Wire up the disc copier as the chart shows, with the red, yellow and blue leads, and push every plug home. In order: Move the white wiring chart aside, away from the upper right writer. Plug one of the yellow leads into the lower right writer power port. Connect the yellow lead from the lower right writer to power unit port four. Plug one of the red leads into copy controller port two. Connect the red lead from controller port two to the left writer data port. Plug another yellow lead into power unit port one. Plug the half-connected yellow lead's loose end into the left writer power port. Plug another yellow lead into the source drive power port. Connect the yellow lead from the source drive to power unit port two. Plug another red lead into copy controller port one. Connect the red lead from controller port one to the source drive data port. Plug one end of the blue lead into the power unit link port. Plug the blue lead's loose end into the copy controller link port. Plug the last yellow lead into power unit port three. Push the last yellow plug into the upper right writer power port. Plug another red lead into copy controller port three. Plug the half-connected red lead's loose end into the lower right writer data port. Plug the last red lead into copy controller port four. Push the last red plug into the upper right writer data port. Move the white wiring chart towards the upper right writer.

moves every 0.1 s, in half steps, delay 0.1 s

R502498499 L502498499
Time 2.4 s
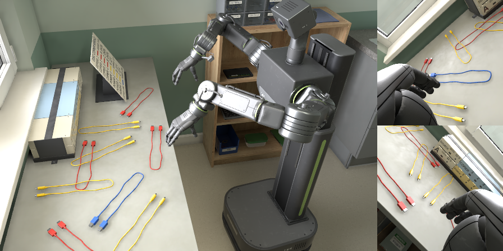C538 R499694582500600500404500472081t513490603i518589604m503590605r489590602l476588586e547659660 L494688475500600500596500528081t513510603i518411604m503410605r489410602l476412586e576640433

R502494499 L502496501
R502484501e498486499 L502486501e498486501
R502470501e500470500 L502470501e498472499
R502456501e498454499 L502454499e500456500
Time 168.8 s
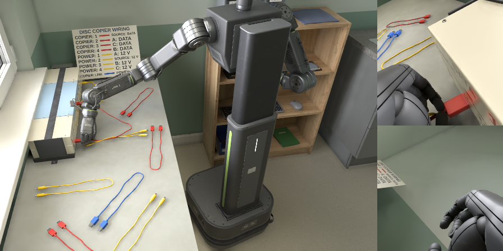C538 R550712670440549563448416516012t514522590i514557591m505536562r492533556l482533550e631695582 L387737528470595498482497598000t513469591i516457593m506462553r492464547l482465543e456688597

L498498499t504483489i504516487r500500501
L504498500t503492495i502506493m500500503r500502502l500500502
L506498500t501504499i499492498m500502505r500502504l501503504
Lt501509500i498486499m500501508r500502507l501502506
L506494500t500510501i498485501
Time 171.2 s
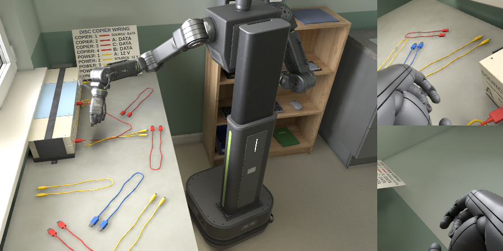C538 R550711670440549563448416516012t514522590i514557591m505536562r492533556l482533550e631694582 L400713530470595498482497598013t514478591i514443591m505464563r492467555l482467550e459683611

R503446499e506454502 L503446499e497452501
R503442499e508450503 L503440499e496448500
R503446499e506450502 L502442501e498450499
R502450501e500452500 L502448501e500452500
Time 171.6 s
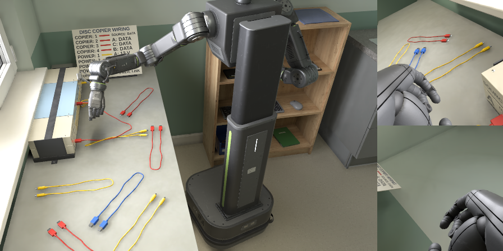C538 R550703670440549563448416516012t514522590i514557591m505536562r492533556l482533550e632687582 L400705530470595498482497598013t514478591i514443591m505464563r492467555l482467550e458675611

R502450501e500452500 L503450499e500452500
R502452501e498452499 L503452499e500452500
R503450499e500450500 L503450499e500452500
R504452500e498450499 L502450501e500452500
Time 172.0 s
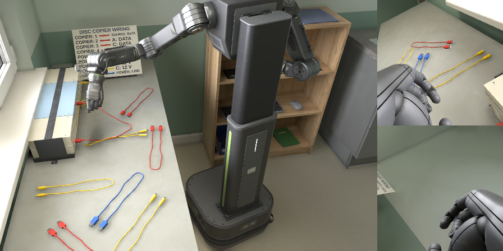C538 R550693670440549563448416516012t514522590i514557591m505536562r492533556l482533550e633678582 L400695530470595498482497598013t514478591i514443591m505464563r492467555l482467550e458666611

R504454500e498452499 L502452501e500452500
R504462501e492454497 L504460501e503456499
R502476501e491466497 L504474500e504468500
L503488499
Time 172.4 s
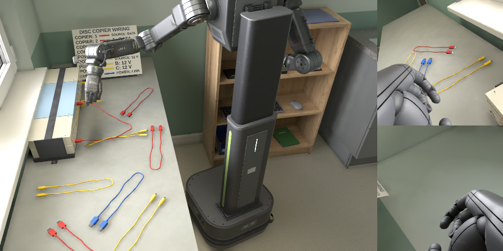C538 R550685670440549563448416516012t514522590i514557591m505536562r492533556l482533550e632669582 L400687530470595498482497598013t514478591i514443591m505464563r492467555l482467550e458658611

hold
hold
hold
hold
B497502494
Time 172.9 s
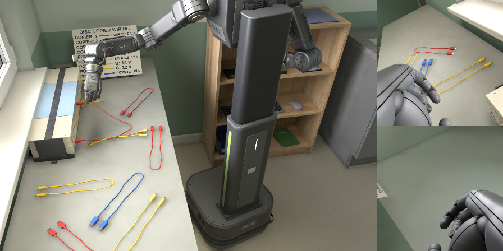C538 R550684670440549563448416516012t514522590i514557591m505536562r492533556l482533550e631667582 L400686530470595498482497598013t514478591i514443591m505464563r492467555l482467550e459656611

B489506480
B479512463
B472517449
B467520441
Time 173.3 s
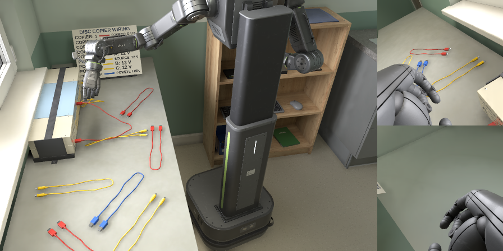C538 R555684667444550566449416520012t514522590i514557591m505536562r492533556l482533550e631667572 L397685536470595499488497599013t514478591i514443591m505464563r492467555l482467550e460656611

B467520441
B471518447
B478513460
B488507477
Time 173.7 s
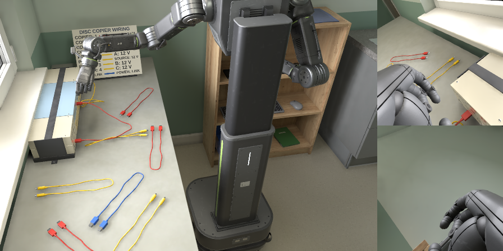C538 R567684648456549575453416527012t514522590i514557591m505536562r492533556l482533550e626667545 L389686546470595505505496600013t514478591i514443591m505464563r492467555l482467550e464656613

hold
hold
hold
hold
